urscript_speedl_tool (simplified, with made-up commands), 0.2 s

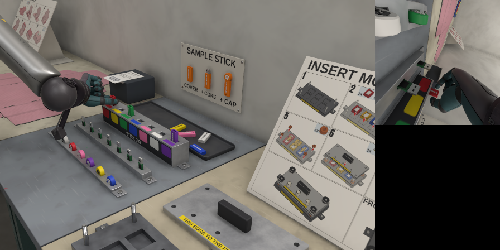R -217 373 973, 70 38 61, -66 -2 76, 14, tips 15 27 125, 15 66 125, 7 44 70, -10 41 64, -22 40 57. Base. Camera 447, 0 42 91, 100 -1 0

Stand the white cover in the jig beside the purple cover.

speedl(in_tool([0.000, 0.000, 0.000, 0.00, 0.00, 0.00]), a=5)
rq_move(219)
set_thumb([0.000, 0.000, 0.000])
set_index([0.000, 0.000, 0.000])
set_middle([0.002, 0.000, 0.008])
set_ring([0.000, 0.000, 0.008])
set_little([0.000, 0.000, 0.000])
set_base([0.000, 0.000, 0.00])
